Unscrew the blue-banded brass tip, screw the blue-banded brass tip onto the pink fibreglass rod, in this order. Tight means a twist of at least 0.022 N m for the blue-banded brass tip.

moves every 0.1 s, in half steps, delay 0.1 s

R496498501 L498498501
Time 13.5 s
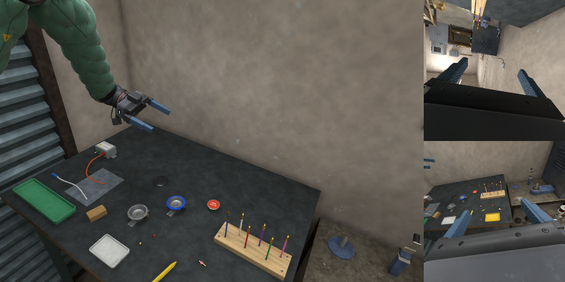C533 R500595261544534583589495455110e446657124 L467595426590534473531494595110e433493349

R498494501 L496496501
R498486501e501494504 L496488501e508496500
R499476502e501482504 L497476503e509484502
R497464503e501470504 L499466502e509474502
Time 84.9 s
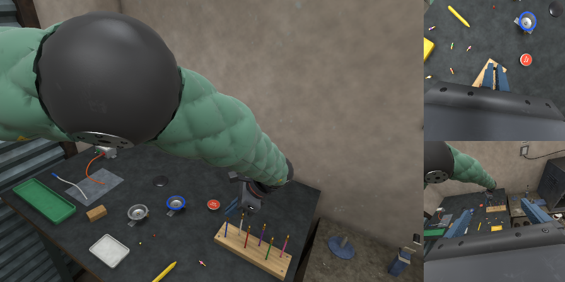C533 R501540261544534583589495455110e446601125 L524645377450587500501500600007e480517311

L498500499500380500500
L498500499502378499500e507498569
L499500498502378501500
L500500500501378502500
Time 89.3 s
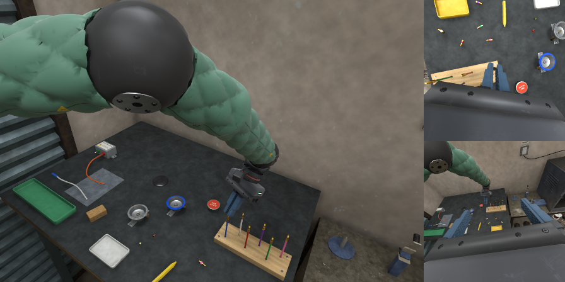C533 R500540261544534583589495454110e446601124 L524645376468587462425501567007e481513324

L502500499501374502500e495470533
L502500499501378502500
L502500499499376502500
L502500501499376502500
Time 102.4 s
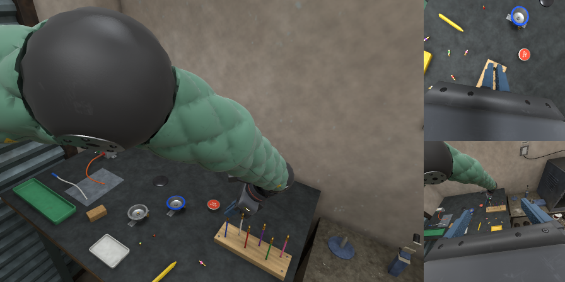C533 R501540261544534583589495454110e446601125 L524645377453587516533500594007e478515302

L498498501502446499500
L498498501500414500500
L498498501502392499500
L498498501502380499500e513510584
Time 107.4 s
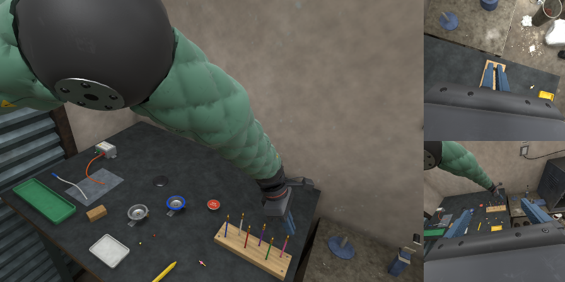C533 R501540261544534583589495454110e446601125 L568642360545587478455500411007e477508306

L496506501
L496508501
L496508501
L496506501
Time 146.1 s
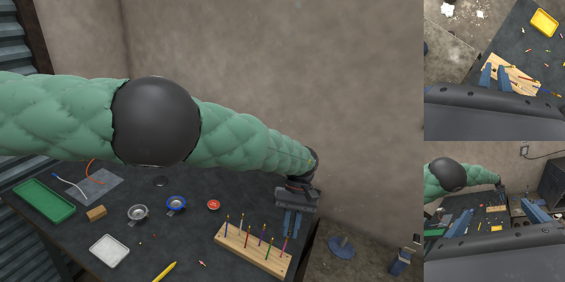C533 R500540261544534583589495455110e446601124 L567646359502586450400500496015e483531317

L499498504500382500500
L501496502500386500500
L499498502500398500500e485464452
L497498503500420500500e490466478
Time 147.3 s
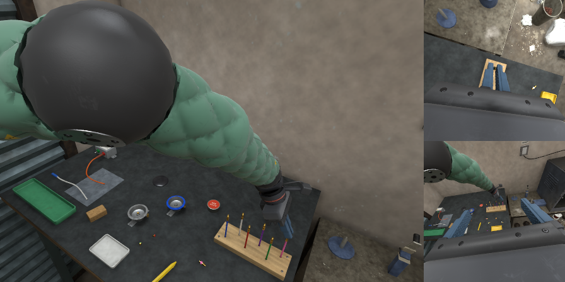C533 R500540261544534583589495455110e446602125 L567646360544587476452500413007e478515303

L498496499500582500500
L498496499499604498500e525560580
L498496499499616496500
L496496499501622496500
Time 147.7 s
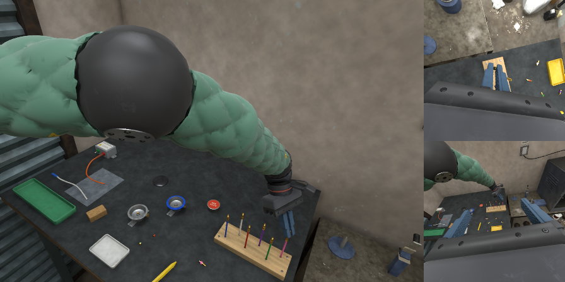C533 R501540261544534583589495454110e446602124 L567646360516586452406498465007e482523316

L496496499501620496500e516610550
L495498497499624496500
L495498497499624496500
L494498500499622496500
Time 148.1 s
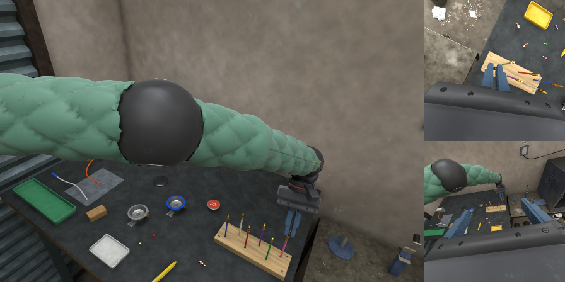C533 R501540261544534583589495455110e446601124 L567646360473587458414499551007e484540322

L494498502497620497500
L494498502498624499500
L494498502498622499500
L494498502498614499500
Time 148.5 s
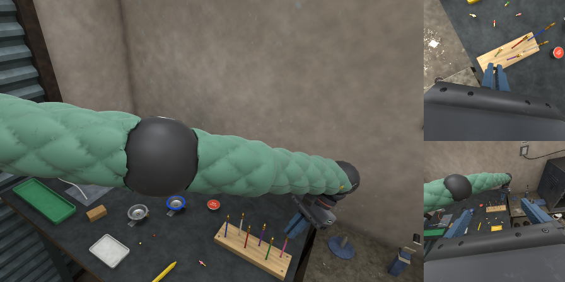C533 R500540261544534583589495454110e446601124 L567646360451587493485499599007e483551318

L494498502498600501500e493526460
L496498501498580501500
L495498504496554501500
L495498504496526501500
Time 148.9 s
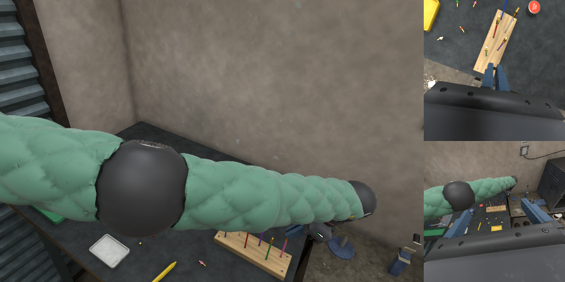C533 R500540261544534583589495455110e446601125 L567646361455587521542499591007e481549305

hold
hold
hold
L494498502500500500510
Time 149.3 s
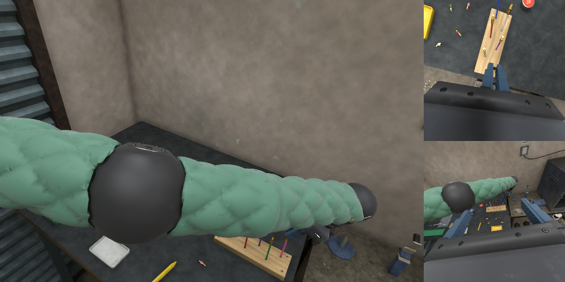C533 R501540261544534583589495454110e446601125 L567646361456587522545500589007e481549304

L496498501500500500508
L496498501
hold
L496498501500482500500
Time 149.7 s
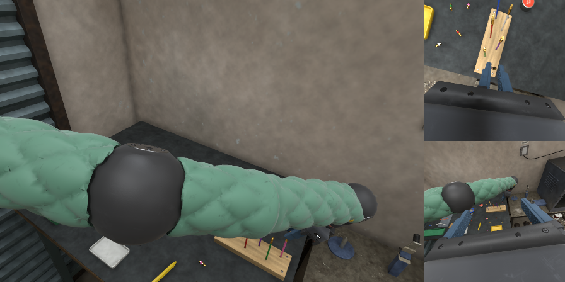C533 R500540261544534583589495455110e446601125 L566646361456587522545500589015e481549304

L496498499500450500500
L494498502500418500500
L494498502498396501500
L496496499498384501500
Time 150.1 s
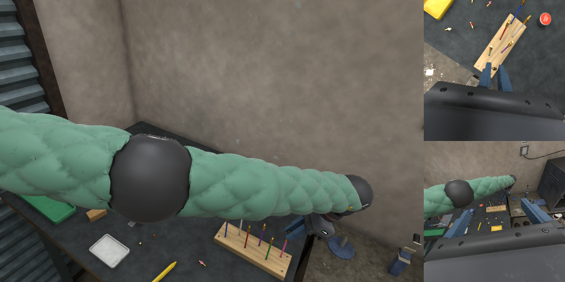C533 R501540261544534583589495454110e446601125 L566647360450587498495500600015e483551317

L498492499498378501500
L498492494499378498500e507474548
L499494496499376498500e503456526
L501494496498378499500
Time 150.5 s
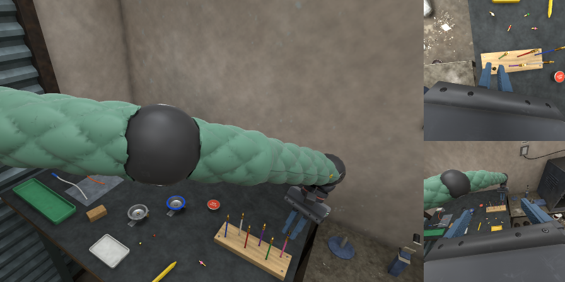C533 R500540261544534583589495455110e446602124 L567646359471587460419500559015e484541322

L500496500498376501500
L501498502500378500500
L501496504500380500500
L501496504500382500500
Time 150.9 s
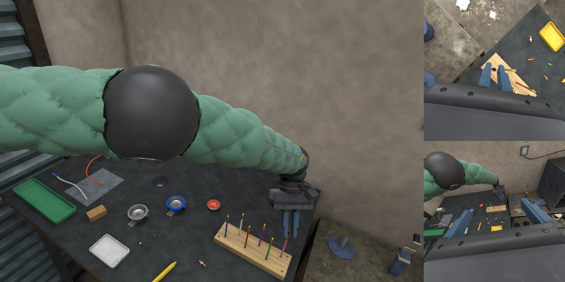C533 R500540261544534583589495455110e446602124 L567646360513587452403500474015e482527314

L501496502500386500500e488470441
L499496502500400500500e485470448
L497498505500420500500e490466480
L497500505500446500485
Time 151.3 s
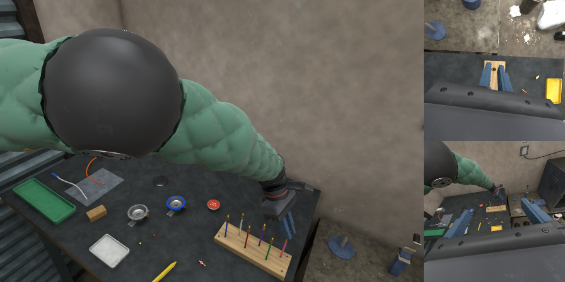C533 R500540260544534583589495455110e446602125 L568646360542586473446500416015e478517303

L497496505500476500500
L496498501
hold
hold
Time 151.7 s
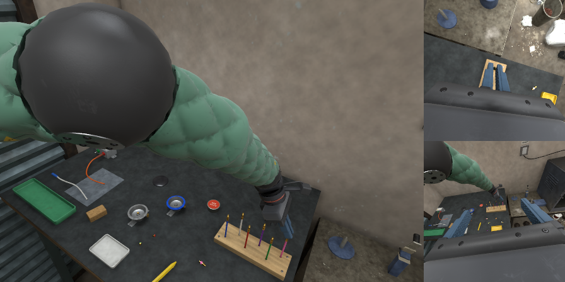C533 R501540261544534583589495454110e446602125 L568646360545586477455500411007e478515302

hold
L498496501500518500500
L498496499500550500500e515528548
L498496499499582498500
L496496499499604498500
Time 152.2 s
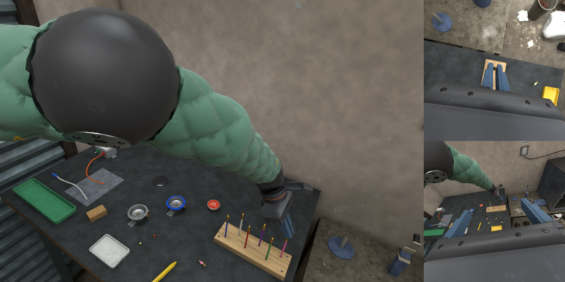C533 R501540261544534583589495455110e446602125 L568646360537587468435499424007e480517309

L496498499501616498500
L496498499501622496500
L496498499499620496500e515610554
L496498499499622496500
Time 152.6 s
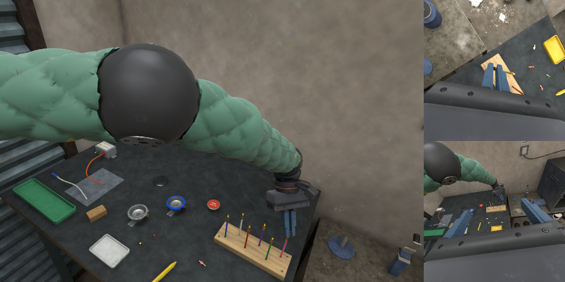C533 R501540261544534583589495454110e445601124 L567646360501587450400499496007e483531320

L496498499499624496500
L494498500499626496500
L494498502499624496500
L494498502497624497500
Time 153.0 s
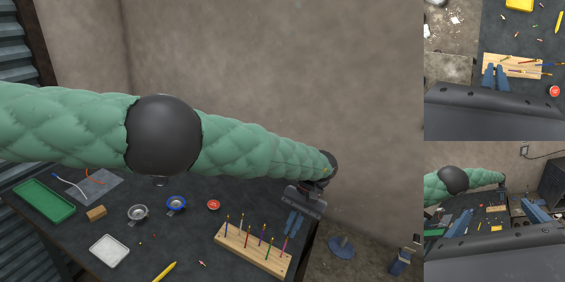C533 R501540261544534583589495454110e445601124 L567646360461587468435499576007e484547323

L494498502498620499500
L495498504498616499500
L497498503498600501500
L497498503498582501500e495518466
